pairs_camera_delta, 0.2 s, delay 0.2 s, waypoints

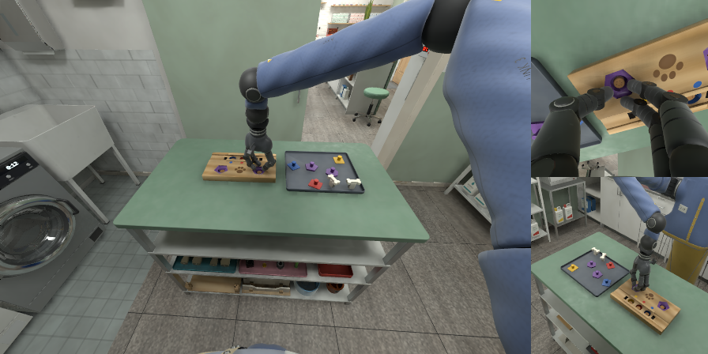R -25 -50 808, 1 63 78, -90 -34 29, 16, tips 0 -22 176, 15 22 179, -15 12 177. Base. Camera 557, 0 -74 -67

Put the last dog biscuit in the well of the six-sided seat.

position x=-3 y=-17 z=-11 rotation rx=-0.5 ry=-0.1 rz=+0.0 grip=+4 thumb thumb_x=+0 thumb_y=-3 thumb_z=+1 index index_x=+0 index_y=+0 index_z=+0 middle middle_x=+0 middle_y=+3 middle_z=+0 | base forward=+0 left=+0 turn_left=+0.1
